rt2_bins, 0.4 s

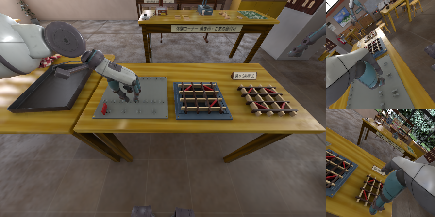R 593 -447 240, 0 0 -100, 100 0 0, 119, tips 21 -14 152, 30 130 154, 6 130 155. L 568 159 77, 1 -3 -100, -11 99 -3, 3, tips 21 -41 153, 24 -75 155, 9 -54 93. Base. Head 3 52. Camera 251 3 420, 61 3 -79, 4 -100 0

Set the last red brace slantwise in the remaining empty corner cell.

0 128 128 128 128 128 128 0 128 128 128 128 128 128 128 128 128 122 201 120 131 128 155 247 128 128 128 128 128 128 128 128 128 128 128 128 128 128
